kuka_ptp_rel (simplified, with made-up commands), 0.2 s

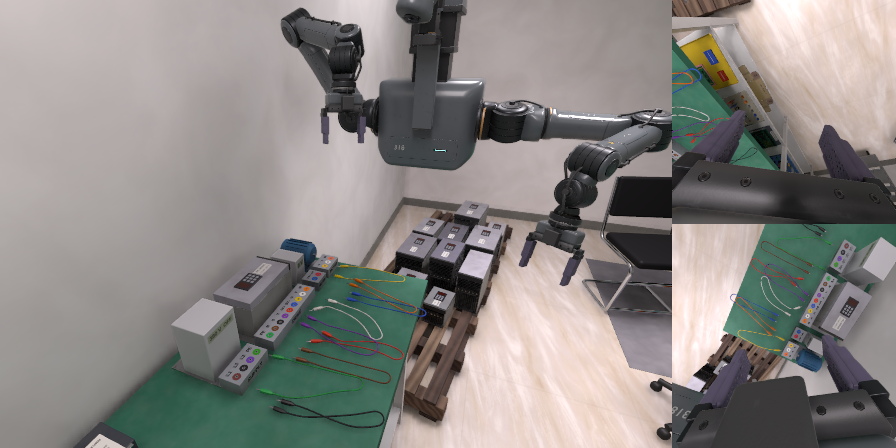R joints 0 141 46 138 -53 48 146, 312 -185 589, 18 5 -98, 61 -79 7, 94. L joints 77 91 -84 132 -70 -7 96, 350 380 297, 21 -13 -97, 54 84 0, 94. Torso joints 617. Base. Camera 1241 189 817, -82 -36 -45, -39 92 -2

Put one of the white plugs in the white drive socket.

R: PTP_REL {A1 0.03, A2 -0.04, A3 0.01, A4 0.07, A5 0.00, A6 0.03, A7 0.04}
L: PTP_REL {A1 -0.04, A2 0.05, A3 -0.03, A4 0.07, A5 0.03, A6 -0.02, A7 0.01}
SET_base({forward -4.2, left -2.1, turn_left -1.44})
